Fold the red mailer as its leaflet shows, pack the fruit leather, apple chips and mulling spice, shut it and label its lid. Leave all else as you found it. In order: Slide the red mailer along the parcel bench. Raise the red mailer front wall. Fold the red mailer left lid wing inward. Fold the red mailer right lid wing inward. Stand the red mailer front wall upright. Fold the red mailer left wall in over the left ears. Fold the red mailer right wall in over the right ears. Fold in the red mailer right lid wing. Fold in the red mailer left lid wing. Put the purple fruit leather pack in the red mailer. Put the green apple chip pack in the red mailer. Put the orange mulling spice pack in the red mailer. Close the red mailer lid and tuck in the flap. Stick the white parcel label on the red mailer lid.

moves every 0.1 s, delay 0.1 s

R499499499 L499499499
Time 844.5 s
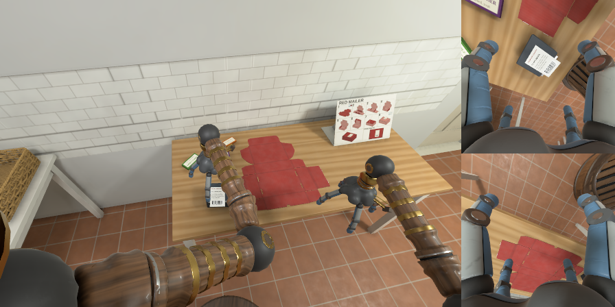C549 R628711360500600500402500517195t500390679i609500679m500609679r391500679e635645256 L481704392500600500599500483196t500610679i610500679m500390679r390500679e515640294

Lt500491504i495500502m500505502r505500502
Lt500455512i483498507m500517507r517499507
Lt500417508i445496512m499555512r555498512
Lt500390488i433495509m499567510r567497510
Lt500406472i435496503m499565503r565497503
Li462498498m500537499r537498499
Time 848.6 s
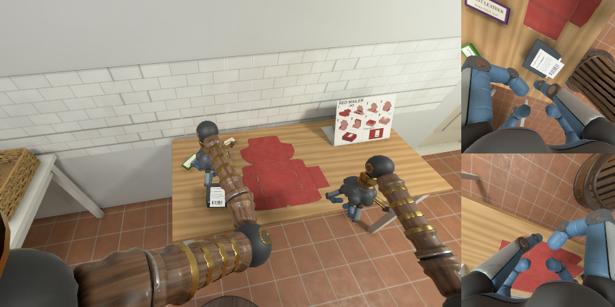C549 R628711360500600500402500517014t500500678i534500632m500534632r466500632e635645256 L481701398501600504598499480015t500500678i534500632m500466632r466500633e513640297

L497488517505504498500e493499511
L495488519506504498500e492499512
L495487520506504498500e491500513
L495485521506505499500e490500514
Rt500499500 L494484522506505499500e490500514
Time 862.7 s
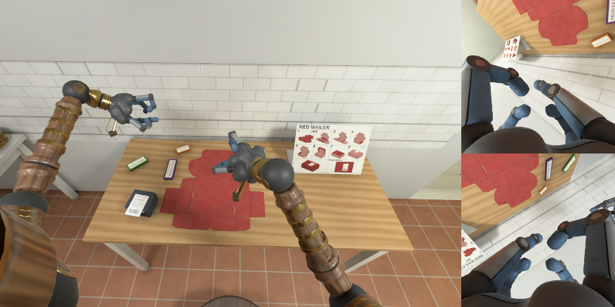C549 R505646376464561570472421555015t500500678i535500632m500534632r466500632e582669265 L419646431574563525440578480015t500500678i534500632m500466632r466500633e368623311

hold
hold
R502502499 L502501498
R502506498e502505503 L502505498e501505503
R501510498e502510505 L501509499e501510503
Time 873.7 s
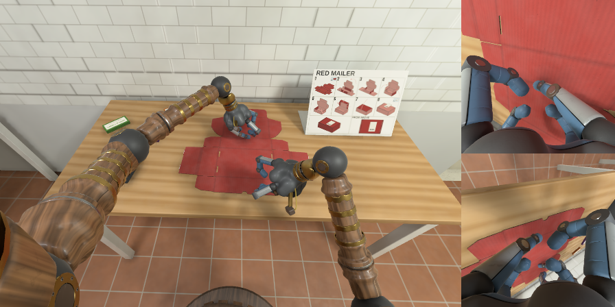C549 R532662356452583528451448569015t500500679i535500632m500534632r466500632e594668261 L523674434543590494438525426013t500499677i534500632m500466632r466500633e428610356

R499502493506500500500
R499502493506500501500
R499501493506501501500
R498496497507501500500e456507484
R497496498507500500500
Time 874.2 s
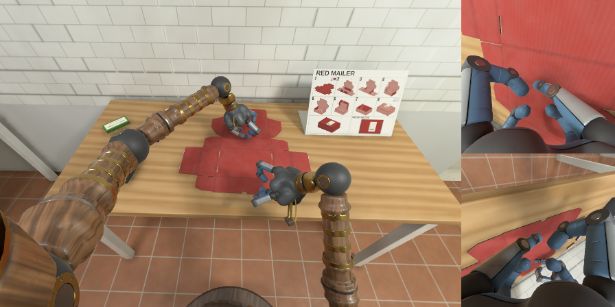C549 R531662353451578538452439563015t500500679i535500632m500534632r466500632e576674248 L523674434543590494438525426013t500499677i534500632m500466632r466500633e428610356

R499503492505500500500e441502480
R500507489506501501500e440498472
R499509487508501501500e439495464
R499509488509501500500e447492464
R499508492509501500500e464492470
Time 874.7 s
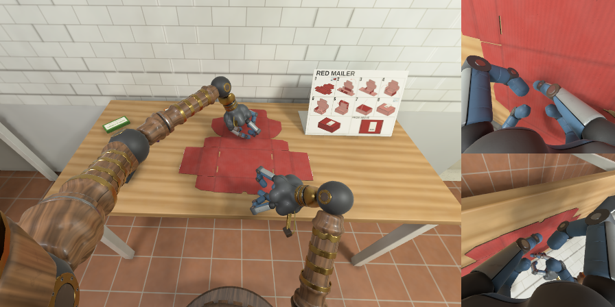C549 R530664349449571549453430554015t500500679i535500632m500534632r466500632e545674235 L523674434543590494438525426013t500499677i534500632m500466632r466500633e428610356

R499513498e479494480
R498518503 Lt500523510
R497521506
R497518506
R499510503 Lt500520510
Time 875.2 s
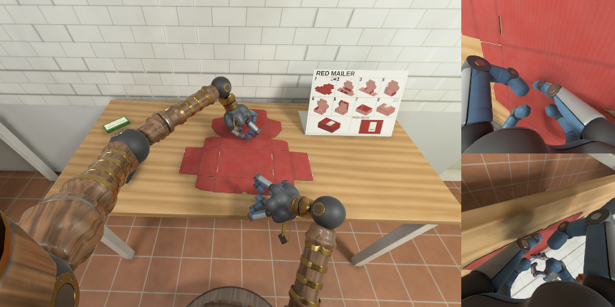C549 R528672350450568553453427550015t500500679i535500632m500534632r466500632e533671225 L523674434543590494438525426014t500499677i534500632m500466632r466500633e429610356

Lt500519509
hold
Lt500520509
Lt500519509
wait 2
Lt500518509
R502500500 Lt500517509
Lt500516509
Lt500515508
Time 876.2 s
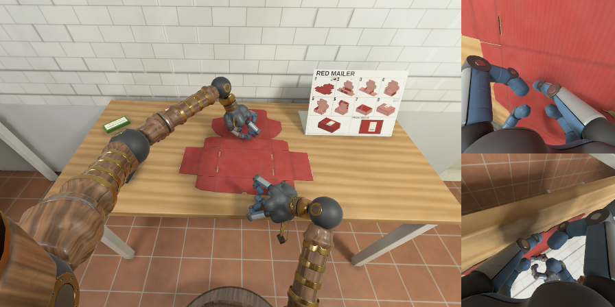C549 R528674351450568553453427550015t500500679i535500632m500534632r466500632e532671225 L523674434543590494438525426013t500498676i534500632m500466632r466500633e429610356

hold
R500503501 Lt500516507
R498507504 Lt500518508
R498507506
R499505507
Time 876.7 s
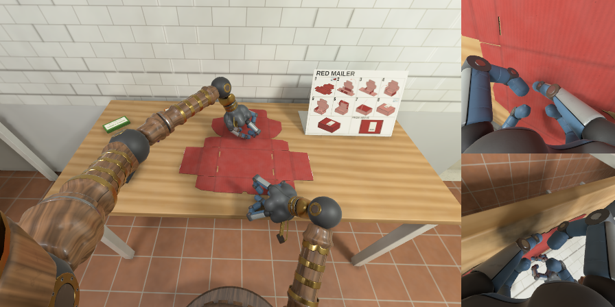C549 R528675351450568553453427550015t500500679i535500632m500534632r466500632e532671225 L523675434543590494438525426012t500497676i534500632m500466632r466500633e429610356

R501503508 Lt500517509
R502502508 Lt500516509
R502498506 Lt500515509
R501495504 Lt500516509
R501492502t500498501
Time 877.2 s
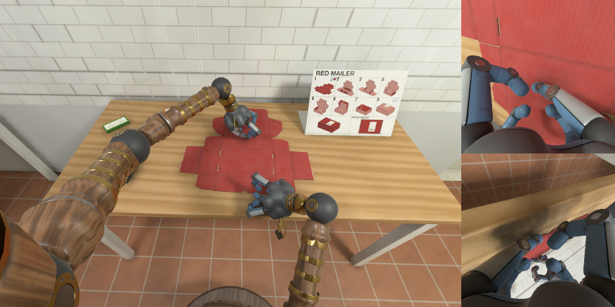C549 R527676355450568553453427550014t500501678i535500632m500534632r466500632e536672227 L523675434543590494438525426008t500493675i534500632m500466632r466500633e429610356

R501490501e502501505 Lt500516508
R501491497t500502499 Lt500519510
R500496493500500499500 Lt500521511
R499505493498500497500t500502499
R500513497496500496500
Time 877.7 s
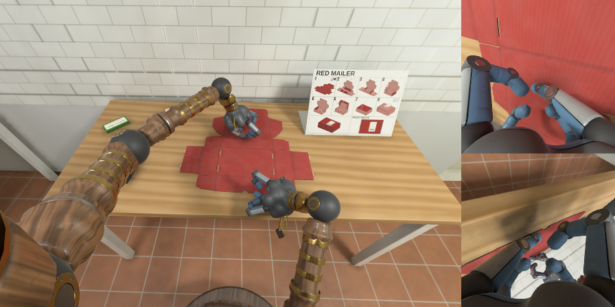C549 R527672353450569553453427550016t500499679i535500632m500534632r466500632e536672228 L523675433543590494438525426007t500493674i534500632m500466632r466500633e428610355

R501512502496500497500
R501506504
R501502505 Lt500522511
R501500506t500496502 Lt500523511
R502497506503500502500t500495503 Lt500524511
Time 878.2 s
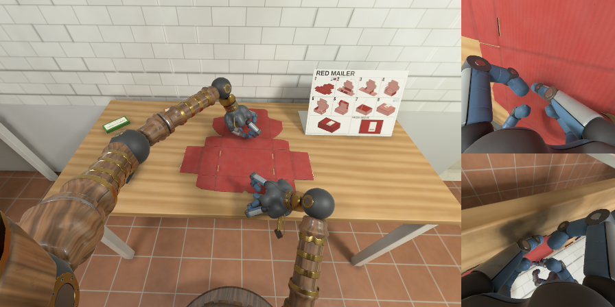C549 R527677354453573550450432553012t500503677i535500632m500534632r466500632e539673229 L523675434543590494438525426008t500493675i534500632m500466632r466500633e428610356

R502493506506501505500 Lt500525511
R502486506506501506500t500498501 Lt500527512
R502479506505500504500 Lt500528513
R503471507504500503500t500504498 Lt500529514
R502465510504500503500t500507496e524505519
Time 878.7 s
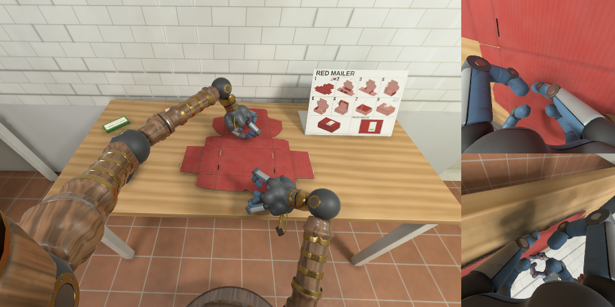C549 R527670356449567554454426549022t500493682i535500632m500534632r466500632e539673230 L523675434543590494438526426009t500494674i534500632m500466632r466500633e429610356

R502462514505501503500t500508496e533505524
R502462518505501503500t500509495e545505527 Lt500529513
R502464520505500503500t500507496 Lt500529513
R503468522504500503500t500505497 Lt500530513
R502469523504500503500t500502499e553494533 Lt500531513
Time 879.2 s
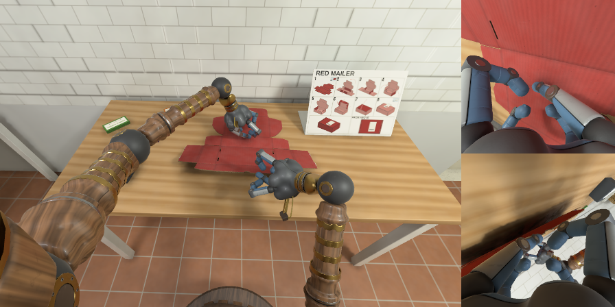C549 R528652361446562557458422546014t500501678i535500632m500534632r466500632e562675244 L523675434544590495438526426010t500495676i534500632m500466632r466500633e429610356

R502468526505500504500t500498502
R502467529505500505500t500496503 Lt500532513
R502473525504500504500t500496503 Lt500532513
R502482516t500497502
R501495503t500497501 Lt500530513
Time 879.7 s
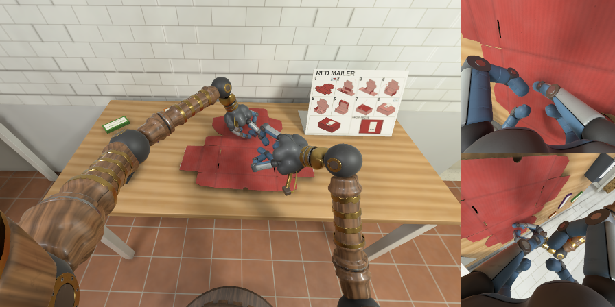C549 R529635375443555561462417541012t500503677i535500632m500534632r466500632e587669262 L524674434544590494438526426012t500497676i534500632m500466632r466500633e428610355

R499506491501500500500 Lt500529512
R497516481499500499500 Lt500528512
R497524476497500498500 Lt500530512
R498530475497500497500 Lt500530513
R498534476497500496500
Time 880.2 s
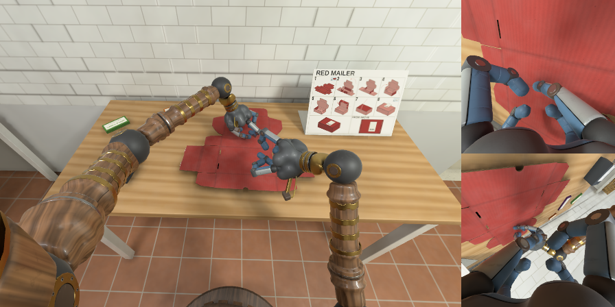C549 R528639370443556560462417541015t500500678i535500632m500534632r466500632e579673255 L523675433544590494438526426012t500497676i534500632m500466632r466500633e428610355

R497535478497500496500
R497537479496500496500
R498537478495500496500e457498470 Lt500528513
R498527477
R499515477498500498500 Lt500526513
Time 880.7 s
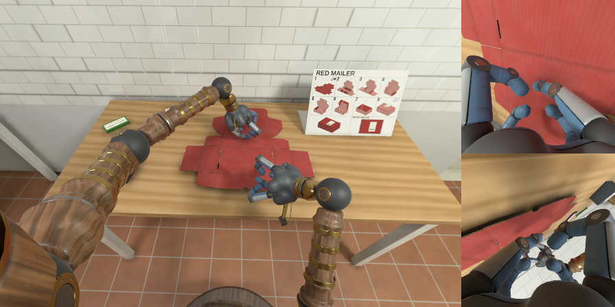C549 R527656359446562557458421545015t500500679i535500632m500534632r466500632e549675235 L524675434544590494438526426012t500497675i534500632m500466632r466500633e428610356

R500506486 Lt500525512
R500501496 Lt500523511
Lt500521510
Lt500520510
R502500499 Lt500518510
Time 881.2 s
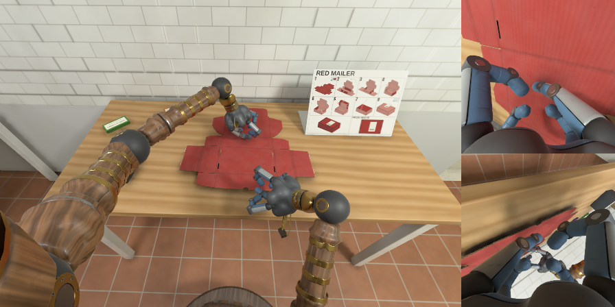C549 R527663352447564556456423546015t500500679i535500632m500534632r466500632e540673228 L524675433544590494438525426011t500496675i534500632m500466632r466500633e428610356

R508503495498501498500 Lt500517510
R513508492496501497500
R509514496497500498500 Lt500522511
R501519502 Lt500520510
R497520506 Lt500524511
